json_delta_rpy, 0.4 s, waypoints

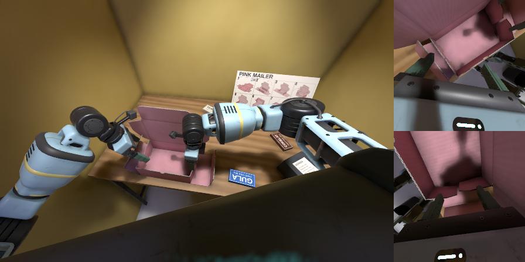R 417 -73 85, 1 0 -100, 92 -40 1, 77. L 475 131 157, 9 -35 -93, -93 -36 4, 110. Base. Camera 142 -19 607, 63 -16 -76, -24 -97 0

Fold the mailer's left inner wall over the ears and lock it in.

{"right": {"position": {"x": 2.1, "y": -0.3, "z": -11.2}, "rotation": {"roll": -0.2, "pitch": -0.1, "yaw": -0.1}}, "left": {"position": {"x": 32.5, "y": 39.3, "z": -16.0}, "rotation": {"roll": -0.4, "pitch": 17.4, "yaw": 35.0}}, "base": {"forward": -0.5, "left": 0.4, "turn_left": 0.0}}
